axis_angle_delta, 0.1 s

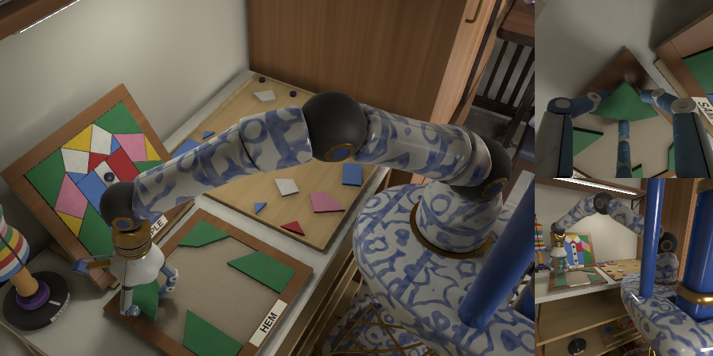R 420 498 40, 5 8 -100, 45 -89 -5, 52, tips 0 -34 146, 30 17 146, -30 17 146. Base. Camera -59 680 845, 46 -51 -73, -75 -66 -1

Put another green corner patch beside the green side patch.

position: 0.1 0.0 -0.5; rotation: -0.80 0.04 0.60 0.4; gripper: 3.8; thumb: 0.0 0.5 -0.1; index: -0.7 -0.3 -0.2; middle: 0.8 -0.4 -0.2
base: 0.0 0.0 0.0
